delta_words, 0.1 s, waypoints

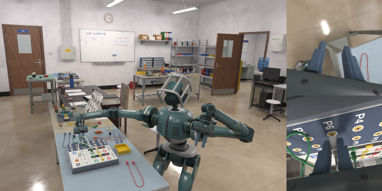R -474 773 1599, 27 78 -57, 90 0 44, 12. L 325 532 1089, -25 90 -36, -97 -25 6, 30. Base. Camera 846, 1 23 97, 100 -2 0

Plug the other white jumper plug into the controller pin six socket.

R down 10 tipaway 0 close 12 L left 1 tipaway 0 B500501500
